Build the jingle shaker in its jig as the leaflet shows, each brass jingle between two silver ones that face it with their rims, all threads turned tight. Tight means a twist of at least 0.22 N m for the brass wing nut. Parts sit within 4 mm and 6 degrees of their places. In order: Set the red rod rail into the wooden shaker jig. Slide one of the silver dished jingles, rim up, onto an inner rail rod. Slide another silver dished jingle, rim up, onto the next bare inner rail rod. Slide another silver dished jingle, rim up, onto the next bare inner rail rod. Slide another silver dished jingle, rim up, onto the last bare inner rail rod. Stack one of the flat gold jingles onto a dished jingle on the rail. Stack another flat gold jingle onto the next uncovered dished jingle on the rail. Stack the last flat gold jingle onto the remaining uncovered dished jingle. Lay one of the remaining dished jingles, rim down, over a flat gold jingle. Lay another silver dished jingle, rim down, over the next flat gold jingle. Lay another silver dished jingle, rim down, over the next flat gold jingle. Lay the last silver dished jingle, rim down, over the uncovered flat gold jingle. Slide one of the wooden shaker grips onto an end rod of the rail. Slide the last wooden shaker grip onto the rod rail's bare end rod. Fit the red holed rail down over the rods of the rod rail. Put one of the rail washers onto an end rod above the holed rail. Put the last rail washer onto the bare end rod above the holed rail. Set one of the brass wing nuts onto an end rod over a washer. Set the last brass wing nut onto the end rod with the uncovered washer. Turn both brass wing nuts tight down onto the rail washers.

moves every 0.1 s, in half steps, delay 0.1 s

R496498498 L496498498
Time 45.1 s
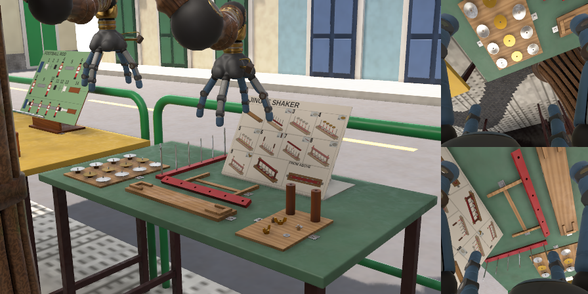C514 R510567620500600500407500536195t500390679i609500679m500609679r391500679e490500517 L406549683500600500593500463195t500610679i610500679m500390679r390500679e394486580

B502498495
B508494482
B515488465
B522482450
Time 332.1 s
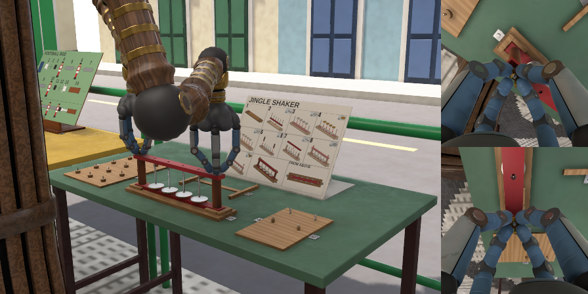C514 R497596583500600500600500495014t500483679i516500679m500517679r483500679e475540482 L435596637500600500575499566013t500517679i517500679m500484679r483500679e389458701

R497500498500592500500e501502503 L497500501500530500500e479518504
R497498498500592500500e501500503 Lr502498499
R498498499500584500500e511496501
R498500499500570500500e524490498 Li499500499
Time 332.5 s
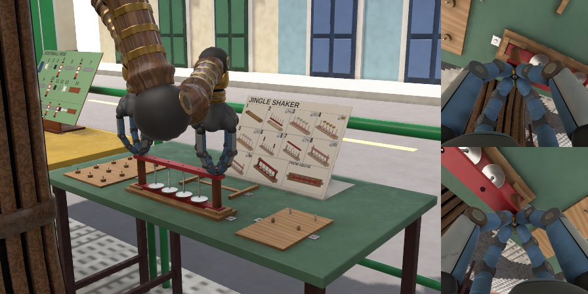C514 R497596583500600500572500431014t500483679i516500679m500517679r483500679e475540482 L435596638500600500589500545013t500517679i517500679m500484679r484500679e386461702

R498500499500548500500e527490497
hold
R498498499500504500500 L497498498r501499499
hold
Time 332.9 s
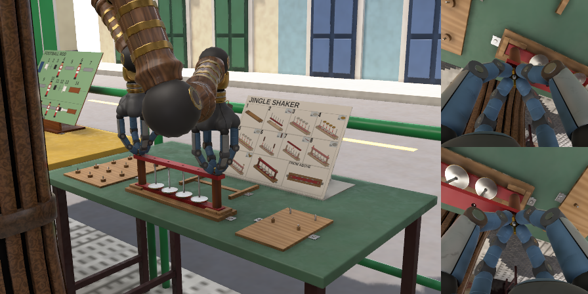C514 R497596583500600500543500410014t500483679i516500679m499517679r483500679e479538481 L436596638500600500589500546013t500517679i517500679m500484679r484500679e386461702

Rm499499499
R497492498501494498500e517494498 L498492499500494500500i498501500
R497480498501482498500m500499500e545482494 L498480499500482500500
R498472499500468500500e547480499 L498472499500472500500
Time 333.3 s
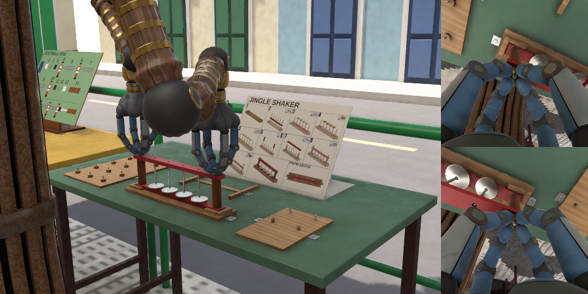C514 R497596583500600500544500410014t500483679i516500679m499517679r483500679e481538480 L436596638500600500588500547013t500517679i517500679m500484679r483500679e386461702

R498474499500456500500e538482501 L498474499500464500500i499500500
R498484499500436500500t500499500m501500500 L497484498500450500500i501500500r500501500
R498492499500410500500 L497494498498434499500r499501501
R498496499499394502500 L498498499500422500500i501499500
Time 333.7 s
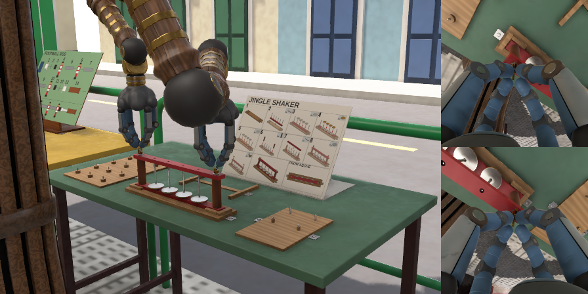C514 R497591583501600500572499431013t500484678i516500679m499516679r483500679e491532479 L436591638500600500571500570013t500517679i515501679m500484679r484499678e380463703

R498498499501390503500 L500500500500418500500
R498500499502392501500 L498500499500418500500
R498500499500392500500 L498500499500418500500
R498498499500390500500 L497500498501418498500
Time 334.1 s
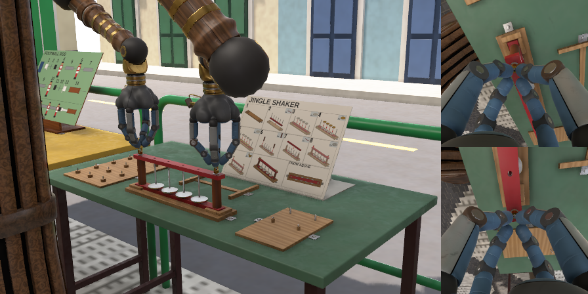C514 R497591583501600500600499505014t500483678i516500679m500516679r483500679e513518480 L436591638500600499518501598013t500517679i516500679m500484679r483500679e367476702

R498498499501390503500 L497500501501418498500
R498498499501390503500 L498498499500418500500
R498498499500390500500e580410550 L498498499500418500500
R498498499500390500500 L497500498502418501500
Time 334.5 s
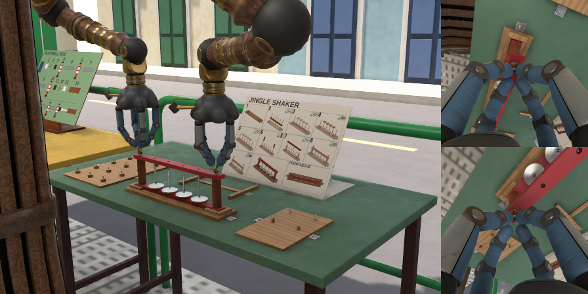C514 R497591583500600500563500578014t500483678i516500679m500516679r483500679e532500487 L436591638500600499457501590013t500517679i516500679m500484679r483500679e355490697

R498498499499392502500 L497500498502418501500
R498498499499392502500 L498500499500418500500
R498498499499390502500e548410573 L498500499501418498500
R498498499500390500500 L498500499503418499500
